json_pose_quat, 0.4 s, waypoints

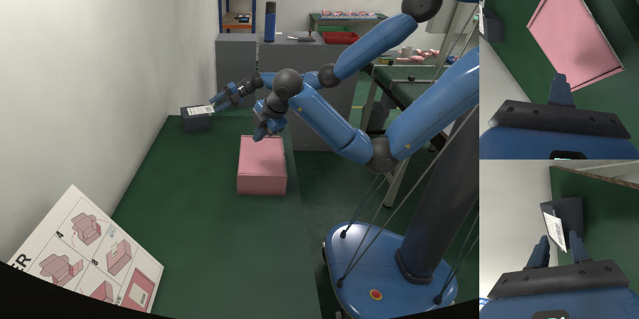R 784 -364 89, 85 31 -42, -40 -14 -91, 40. L 586 79 185, 30 -36 -88, -56 68 -47, 0. Base. Camera 591 887 648, 5 -83 -56, -100 -6 -1
{"right": {"position": [0.784, -0.364, 0.089], "rotation": [0.441, -0.692, 0.483, -0.307], "gripper": 0.040}, "left": {"position": [0.586, 0.079, 0.185], "rotation": [0.084, -0.330, 0.913, -0.225], "gripper": 0.000}, "base": [0.000, 0.000, 0.000]}

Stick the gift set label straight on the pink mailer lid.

{"right": {"position": [0.794, -0.358, 0.090], "rotation": [0.440, -0.692, 0.483, -0.307], "gripper": 0.000}, "left": {"position": [0.585, 0.080, 0.186], "rotation": [0.084, -0.330, 0.913, -0.226]}, "base": [0.000, -0.001, -0.001]}
